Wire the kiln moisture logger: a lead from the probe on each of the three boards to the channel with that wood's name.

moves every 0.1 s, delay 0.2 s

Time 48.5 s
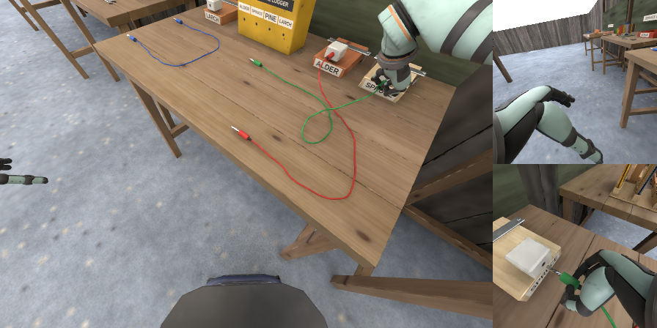C559 R593577360505582558571538441005t516526591i515548592m505538552e603523282 L390577293519581555593503463081t513510603i518411604m503411605e369526196

R504498503
R503498502
hold
hold
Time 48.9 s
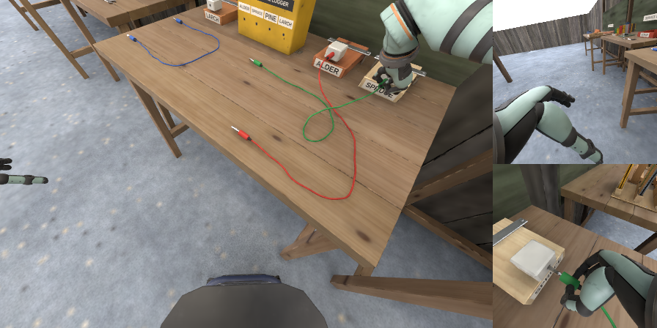C559 R595577362505582557571538441005t516526591i515548592m505538552e602524283 L390577293519581555593503463081t513510603i518411604m503411605e369526196

hold
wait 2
R501498498
hold
hold
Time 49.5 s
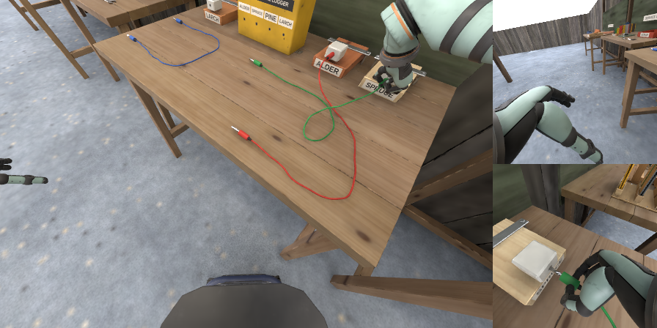C559 R595577362505582558571538441005t516526591i515548592m505538552e602524283 L390577293519581555593503463081t513510603i518411604m503411605e369526196

R500498499
Rt499506498i501494497m500500501
R501498500t500511495i502490494m500500502
R502498501t501515492i503486491m500500501
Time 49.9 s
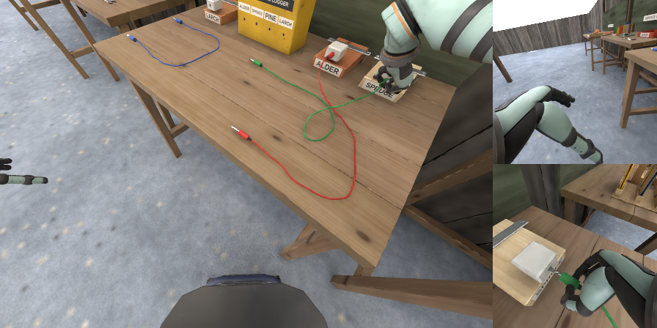C559 R596577362505582558571538441005t516526591i515548592m505538552e602524283 L390577293519581555593503463081t513510603i518411604m503411605e369526196

R503499502
R504499503t501515493
R505498504t502517492i504483489
R507498506t502520489i504481486m500500499
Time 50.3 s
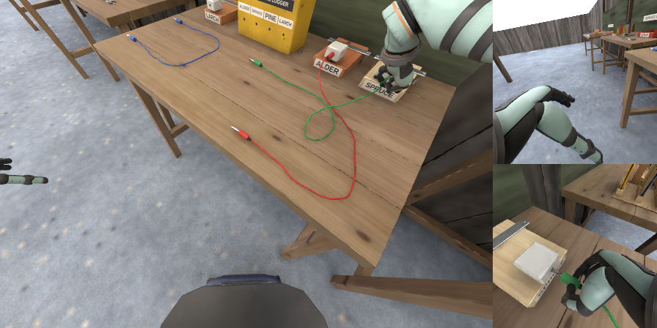C559 R596577363505582557571538441003t515527590i515548592m505538553e601524283 L390577293519581555593503463081t513510603i518411604m503411605e369526196

R509499507t503522487i505478483
R509499507t504524485i506476480
R508498507t505526482i507475477
R509499508t505527480i507474476
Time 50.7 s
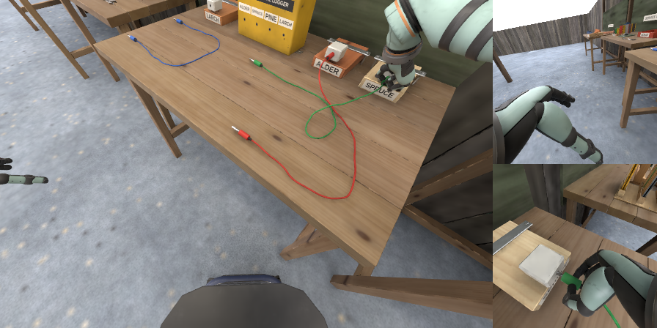C559 R598577366504582557571538441002t514528589i515549592m505538553e601525285 L390577293519581555593502463081t513510603i518411604m503411605e369526196

R510499509t506526481
R509499507
hold
R504498502
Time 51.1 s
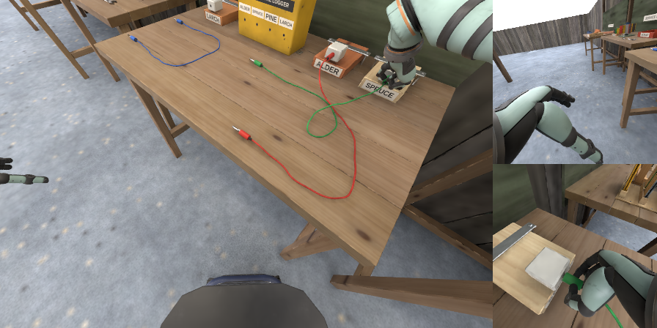C558 R600577368505582557571538440002t512529589i515550592m505538553e599526286 L390577293520581555593502463081t513510603i518411604m503411605e369527197

hold
hold
R503499500
R502499499
R501498497
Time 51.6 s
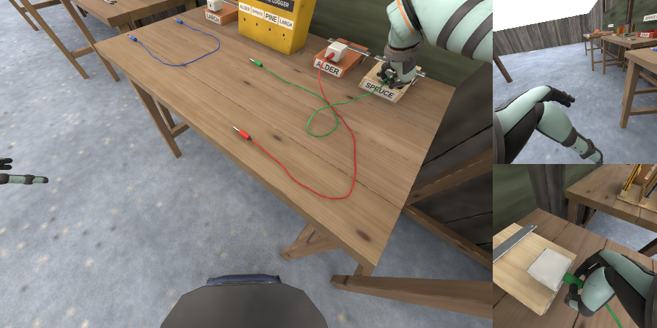C559 R600577368505582557571538441002t513530589i515550592m505538553e599526286 L390577293519581555593502463081t513510603i518411604m503411605e369527196

R500498496
hold
R500498497
hold
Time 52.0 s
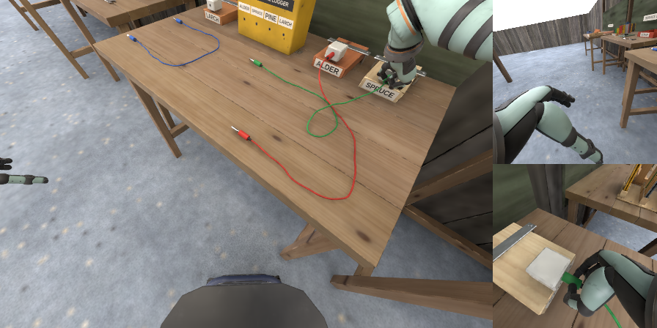C559 R600577367505582558571538441002t514529589i515549592m505538553e599525285 L390577293519581555593502463081t513510603i518411604m503411605e369526196

hold
R501498498t502515492i504484490
Rt499500500i500499500
Rt500499500i500501500
R501497498t500499500i500502500
Rt501499499i500502499
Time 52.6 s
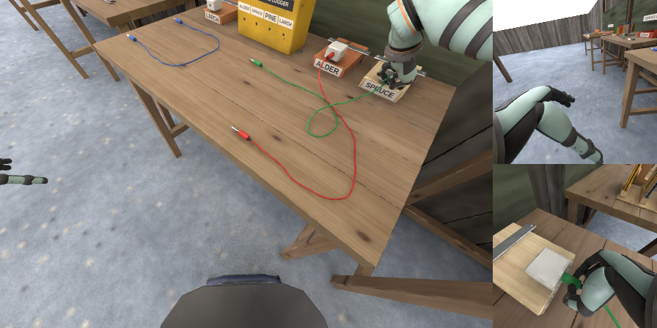C559 R600576367505582558571538441004t514527590i515550593m505538553e600525285 L390577292519581555593503463081t513510603i518411604m503411605e369526195

R501497498t501498499i500502499
R501496497t500492501i499508499m500499504
R500494496t499486500i499512499m500500505
R497488492500499500500t499490501m500500505
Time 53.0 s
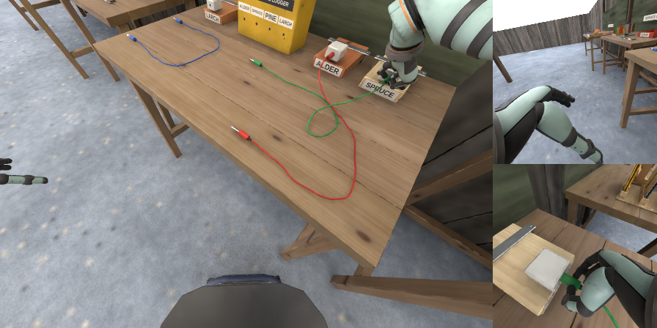C559 R600576367505582558571538441007t514526590i515552592m505538553e600525284 L390577293519581555593503463081t513510603i518411604m503411605e369526195

R493483486500497499500t499495500i499506500m500500505
R484482481499492498500m500500505
R473484479498487497500m500499504
R466488479498484496500
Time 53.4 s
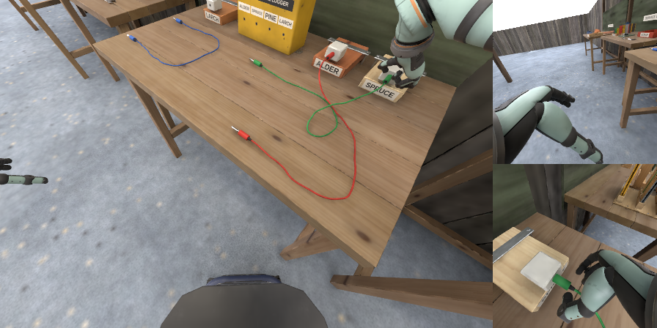C559 R597571362503582558574537444023t513514591i514564591m505537559e602522282 L390577293519581555593503463081t513510603i518411604m503411605e369526195

R464492480498483495500
R463495482498482495500
R463496482498482496500
R463495482498482495500
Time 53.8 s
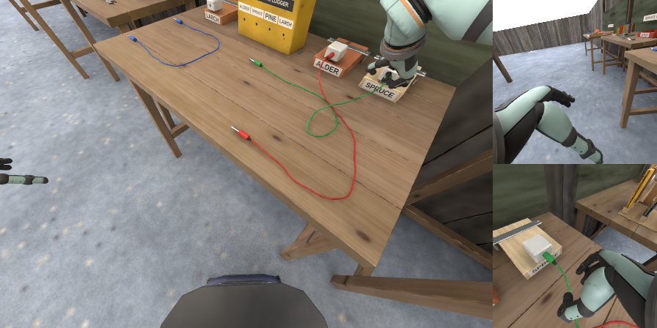C559 R582567354496583556588530463023t513515591i513564592m505536562e604516278 L390577293519581555593503463081t513510603i518411604m503411605e369526196

R463495482498482495500
R463495482499483496500
R462495482500482495500
R463496482500482495500
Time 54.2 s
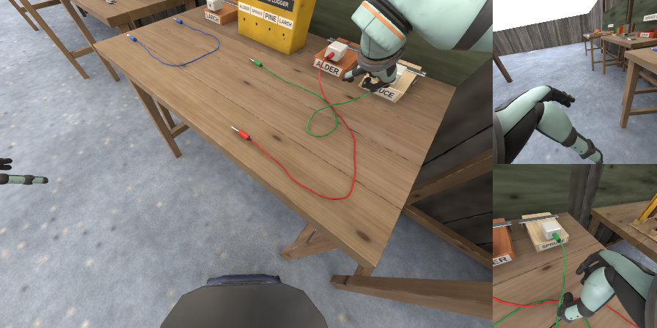C559 R565565346487585551597522488023t513515591i513564592m505536562e602513278 L390577293519581555593503463081t513510603i518411604m503411605e369526196

R463496482500482496500
R464495482501483496500
R463495482501482495500
R463497482501482495500
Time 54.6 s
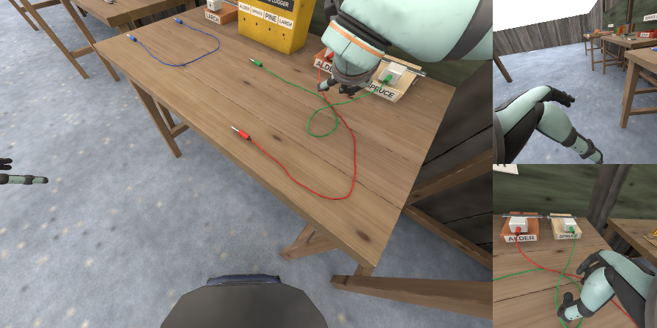C559 R548564338480586548598514515023t513515591i513564592m505536562e598509280 L390577293519581555593503463081t513510603i518411604m503411605e369526196

R463498482502482496500
R464502483502483496500
R465506483502483496500
R465511483503482496500
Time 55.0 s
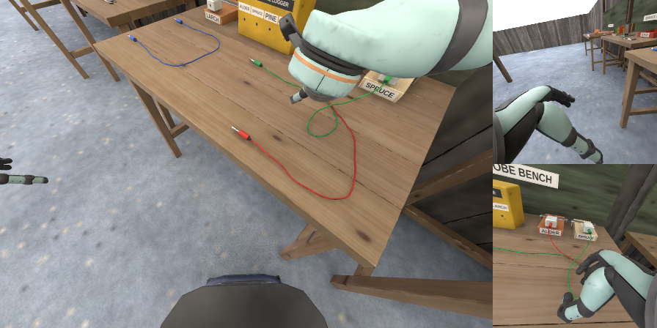C559 R533563332475586544592507538023t513515591i513564592m505536562e590506282 L390577293519581555593502463081t513510603i518411604m503411605e369526196

R467514484503482497500
R472517486503483497500
R477518487503486498500
R481517490502489499500
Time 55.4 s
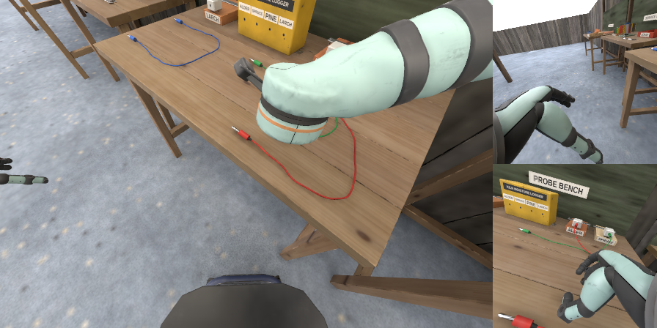C559 R517568324470586540579499561023t513515591i513564592m505536562e581506287 L390577293519581555593502463081t513510603i518411604m503411605e369526196

R485513492501493499500e485503506
R492507495501496500500e489499502
R499501498500499500500
hold
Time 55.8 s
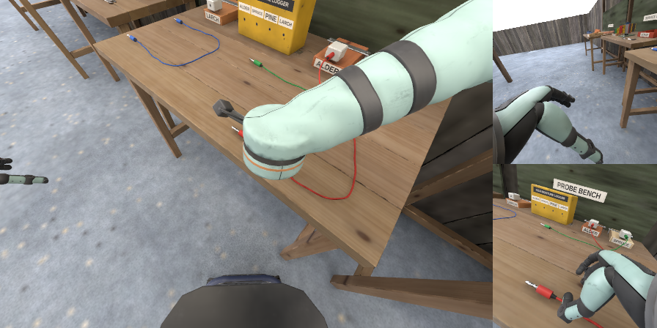C559 R508577320466586538567494574023t513515591i513564592m505536562e573509290 L390577293519581555593503463081t513510603i518411604m503411605e369526196

hold
R501498499
hold
R498502501t501505500i501495500
R494508506
